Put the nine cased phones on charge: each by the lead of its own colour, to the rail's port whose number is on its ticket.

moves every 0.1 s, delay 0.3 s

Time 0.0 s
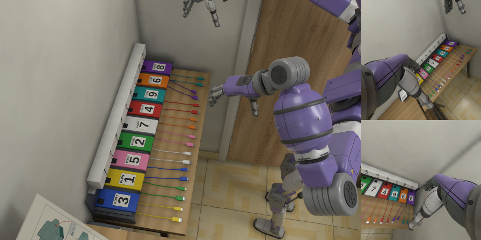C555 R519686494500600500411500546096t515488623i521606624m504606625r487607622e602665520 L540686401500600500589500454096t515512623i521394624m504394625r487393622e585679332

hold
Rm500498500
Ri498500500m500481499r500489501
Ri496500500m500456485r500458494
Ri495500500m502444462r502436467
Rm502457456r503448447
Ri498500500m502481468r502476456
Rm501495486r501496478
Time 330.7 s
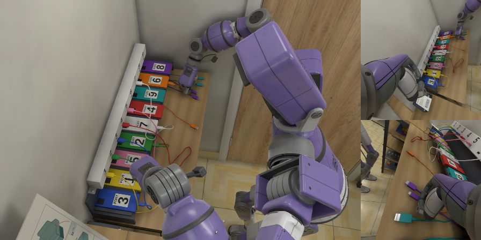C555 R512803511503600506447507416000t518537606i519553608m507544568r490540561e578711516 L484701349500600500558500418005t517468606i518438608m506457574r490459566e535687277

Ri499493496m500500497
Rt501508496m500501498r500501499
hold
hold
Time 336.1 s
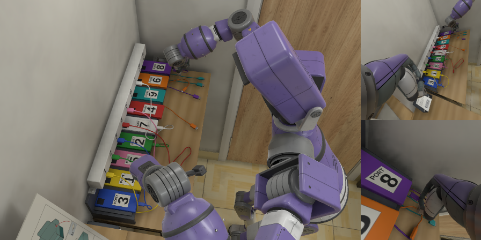C555 R503790530509600496527502596000t517537607i519552608m507545563r490543556e559708512 L483701350500600500558500418005t517468606i518438608m506457574r490459566e535687277

R500495498
hold
R500501500
R499504501
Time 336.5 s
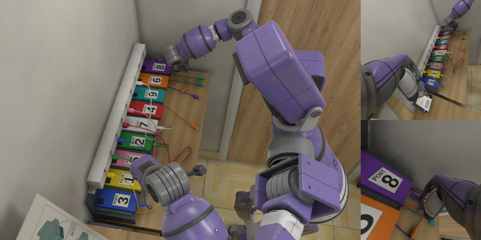C555 R502789529509600496527502596000t517537607i519552608m507545563r490543556e559708512 L484701350500600500558500418005t517468606i518438608m506457574r490459566e535687277

R499504501
R499502501
R499499500
R498498500e497496499
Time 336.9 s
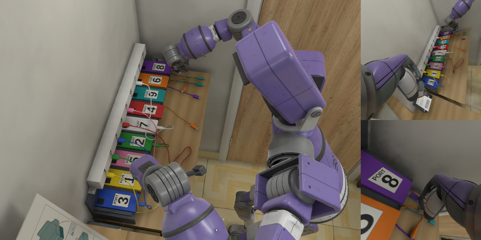C555 R502789529509600496527502596000t517537607i519552609m507545563r490543556e559708512 L484701350500600500558500418005t517468606i518438608m506457574r490459566e535687277

hold
R498500501500498500500
R498500502501496501500
R498499503501494501500
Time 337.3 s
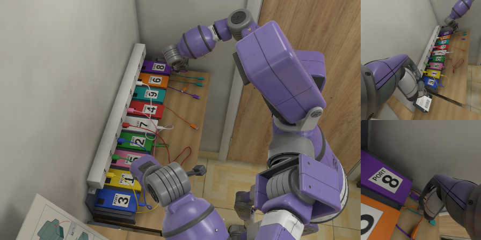C555 R502789530509600496527502596000t517538607i519552609m507545563r490543556e559708511 L484701350500600500558500418005t517468606i518438608m506457574r490459566e535687277

R498498503500493501500
R497498502500494501500
hold
hold
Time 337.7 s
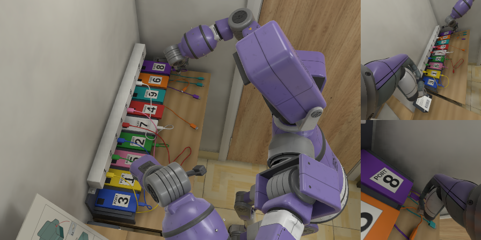C555 R502789530508600497521501598000t516538607i519552609m507545563r490543556e560707512 L484701350500600500558500418005t517468606i518438608m506457574r490459566e535687277

hold
hold
hold
hold
hold
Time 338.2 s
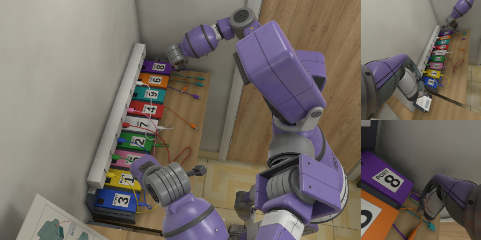C555 R501788531508600497517501599000t516538607i519552609m507545563r490543556e561707512 L484701350500600500558500418005t517468606i518438608m506457574r490459566e535687277

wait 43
R499500500
R501500500
R504500499
R506501499
R507500499
R505500499
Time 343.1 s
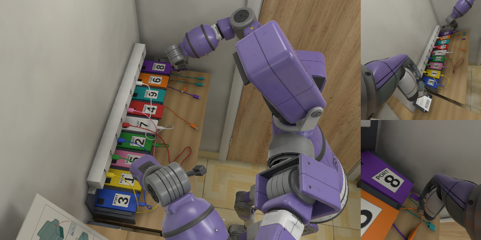C555 R502788531507600498517501599000t517538607i519552609m507545563r490543556e562707513 L484701350500600500558500418005t517468606i518438608m506457574r490459566e535687277

R503500500
hold
hold
hold
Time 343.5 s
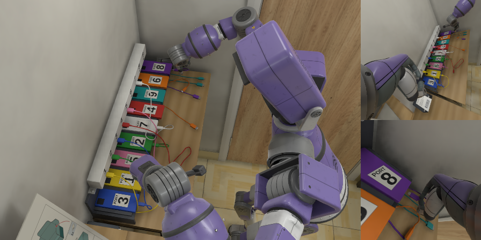C555 R504788530507600498517501599000t517538607i519552609m507545563r490543556e564707513 L484701350500600500558500418005t517468606i518438608m506457574r490459566e535687277

hold
R499500500499500500500
R497501501498500500500
R496502501498500500500
R497502501498500501500
R497501501
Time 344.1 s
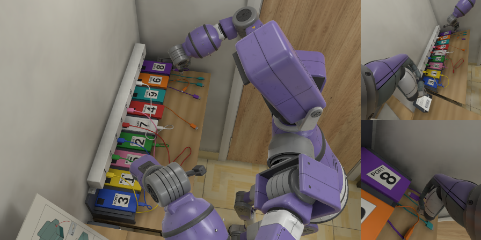C555 R504788530507600497517502599000t517538607i519552609m507545563r490543556e564707513 L484701350500600500558500418005t517468606i518438608m506457574r490459566e535687277

R497501501
R497499499
R499497498
R499495497
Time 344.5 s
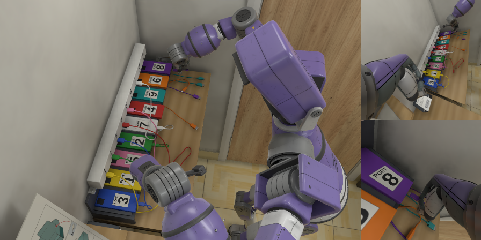C555 R503789531507600494517505598000t517538607i519552609m507545563r490543556e563707513 L483701350500600500558500418005t517468606i518438608m506457574r490459566e535687277

R500495497
hold
R499501501
R500503503
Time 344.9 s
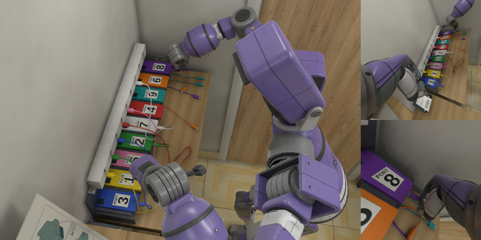C555 R502788530507600494517504598000t517538607i519552609m507545563r490543556e563707513 L483701350500600500558500418005t517468606i518438608m506457574r490459566e535687277

R500504504
hold
R499500500
R498498499
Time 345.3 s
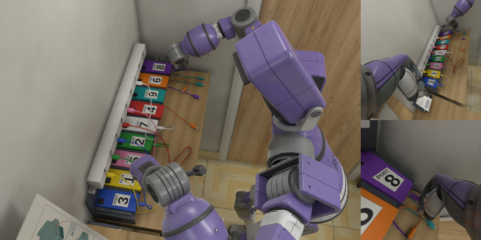C555 R502788530507600494517505598000t517538607i519552609m507545563r490543556e563707513 L483701350500600500558500418005t517468606i518438608m506457574r490459566e535687277

hold
R497500500500500501500
R497501500500499504500
R498501500500498506500
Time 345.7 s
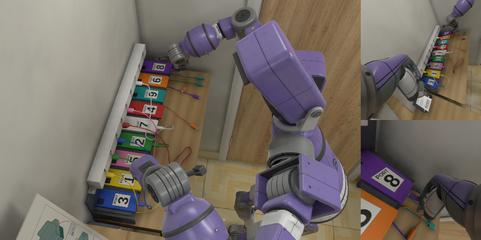C555 R502788530507600494517504598000t517537607i519552609m507545563r490543556e563707513 L484701350500600500558500418005t517468606i518438608m506457574r490459566e535687277

R498500501501499507500
R498500500501499506500
hold
hold
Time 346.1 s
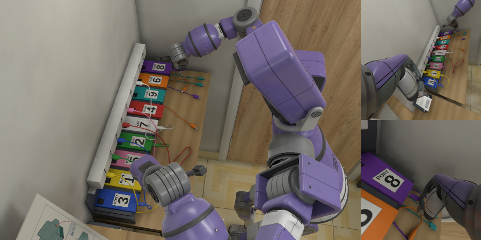C555 R501789531501600495515505599000t516538607i519552609m507545563r490543556e566707514 L484701350500600500558500418005t517468606i518438608m506457574r490459566e535687277

hold
hold
hold
hold
hold
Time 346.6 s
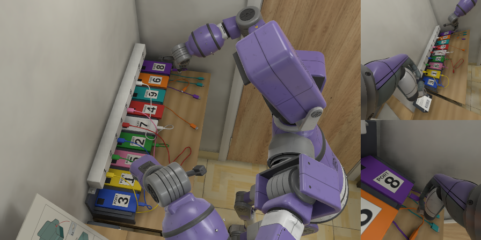C555 R501789531497600496514505599000t516538607i519552609m507545563r490543556e567707514 L484701350500600500558500418005t517468606i518438608m506457574r490459566e535687277

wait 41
R497500500t502509495i502491494
R496500500t503514492i503487491r500500501
R494500501t503515491i503486490
R493500501
R491500500r500500499
R489500500
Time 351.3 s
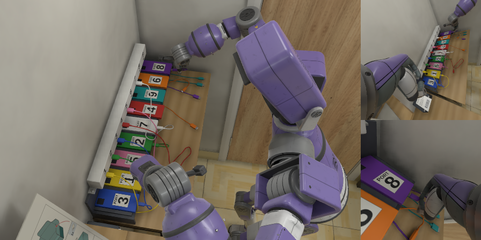C555 R501789531497600496515505599000t516538607i519552609m507545563r490543556e567707514 L484701350500600500558500418005t517468606i518438608m506457574r490459566e535687277

R489500500
R488499500
R486499499
R485499499
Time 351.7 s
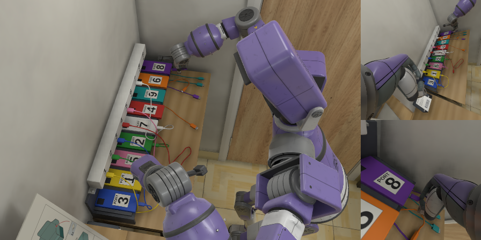C555 R500789531498600496515505599000t514538606i519553609m507545563r490543556e565707514 L484701350500600500558500418005t517468606i518438608m506457574r490459566e535687277

R484498499
R482498499
R481498500
R479497500e486497495
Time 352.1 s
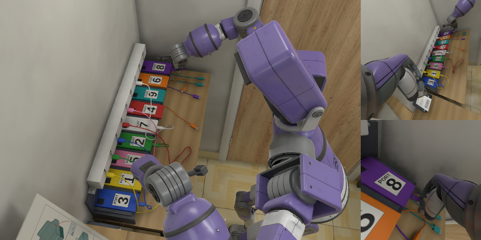C555 R500789532498600496515505599000t514538606i519553609m507545563r490543555e564708513 L484701350500600500558500418005t517468606i518438608m506457574r490459566e535687277

R477497500
R497502501500500500500
R496502501t506515491i504485489
R495502501500500498500
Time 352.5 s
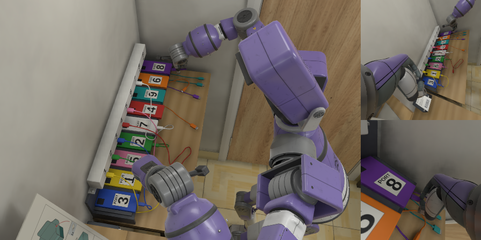C555 R500789532499600496516504599000t514538607i519553609m507545563r490543555e563707513 L485701349500600500558500418005t517468606i518438608m506457574r490459566e535686277

hold
hold
hold
R499501501
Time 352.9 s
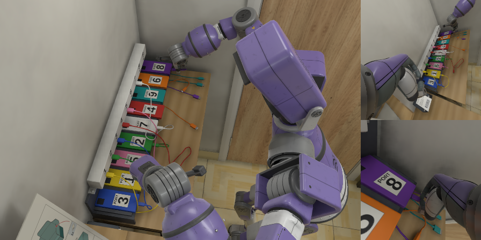C555 R500790532500600496516504599000t514538606i519553609m507545563r490543555e564707513 L483701349500600500558500418005t517468606i518438608m506457574r490459566e536687276

R499501501500500500500
hold
hold
R500500500
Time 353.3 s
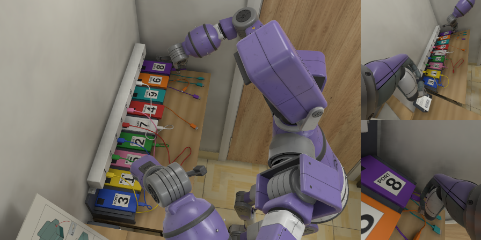C555 R500790532499600496516504599000t515538606i519552609m507545563r490543555e564707513 L484701349500600500558500418005t517468606i518438608m506457574r490459566e536687276

hold
hold
hold
hold
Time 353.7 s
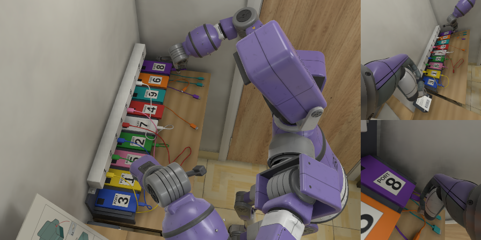C555 R500790532499600496516504599000t515538606i519552609m507545563r490543555e564707513 L483701350500600500558500418005t517468606i518438608m506457574r490459566e536687276

R498501500t504513492i503487490r500500501
R496500501t503506496i501496495m500499504r500499505
R495500501t503498499i500505498m500497506r500499507
Rt503495500i499509499m499499506r500499507
Rt503494501i499509500r500499506
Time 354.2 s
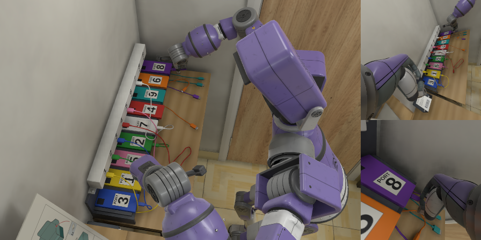C555 R500790532500600496516504599000t515538606i519552609m507545564r490542557e564707513 L484701350500600500558500418005t517468606i518438608m506457574r490459566e535687276

R497499500t504495501m500500502r500499504
Ri500501500m500500502
Rt505498500m500500502
Rt505499500m500500502
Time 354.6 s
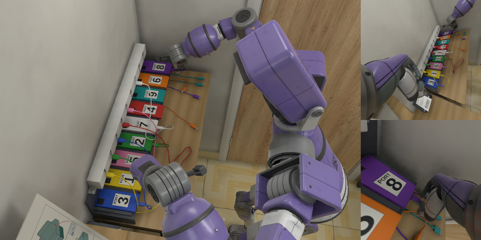C555 R499790532500600496516504599005t515533606i518562608m506543570r490541565e563708513 L484701350500600500558500418005t517468606i518438608m506457574r490459566e535687277

R498500500t506500500m500500502
R499498500m500500502
R500495500m500500502
R501490500500499501500t505501500m500501502
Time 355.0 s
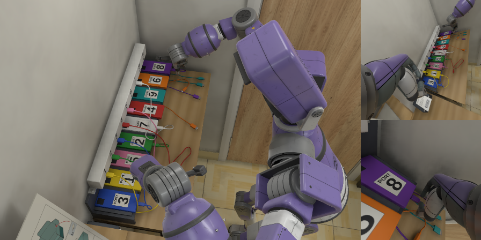C555 R500790532500600496516504599006t516531606i518561608m506543572r490541566e563708513 L484701350500600500558500418005t517468606i518438608m506457574r490459566e536687276

R502484499500497501500
R504477497501492500500t503502499
R506469494502486501500t498501500
R507466491502480502500t497501500
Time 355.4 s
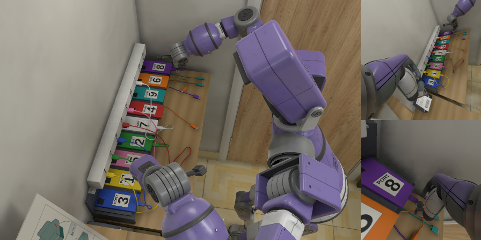C555 R500787532499600496515504599006t520531607i518561608m506543574r490541566e565707514 L483701350500600500558500418005t517468606i518438608m506457574r490459566e536687276

R508467489503473503500t497500500
R507477488503469504500t498500500
R507490487503467504500
R507505487502467504500
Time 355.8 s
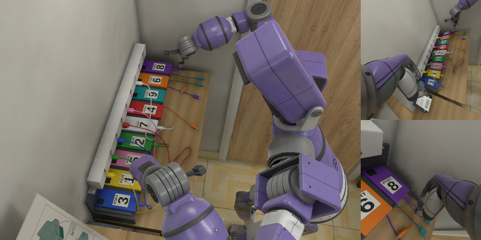C555 R503774529497600499490501599005t519533607i518561608m506544575r490541566e576703516 L483701350500600500558500418005t517468606i518438608m506457574r490459566e535687276

R507519487502468505500
R507530489501473505500
R508539491500477504500
R507541493499483503500
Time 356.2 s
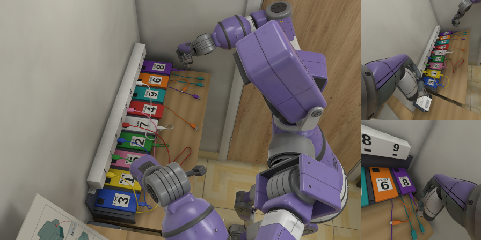C555 R505771524491600501444495583005t518533607i518561608m506544575r490541566e594703517 L484701350500600500558500418005t517468606i518438608m506457574r490459566e536687276

R506539495499488502500
R504531497500492502500
R502522498500496501500
R501513499
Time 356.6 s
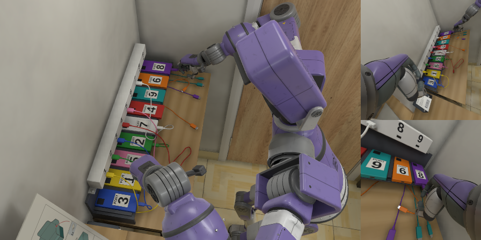C555 R508789519486599498421490560005t518533607i518561608m506544575r490541566e598705517 L483701350500600500558500418005t517468606i518438608m506457574r490459566e536687276

R500506500
R501502500500500500500
hold
hold
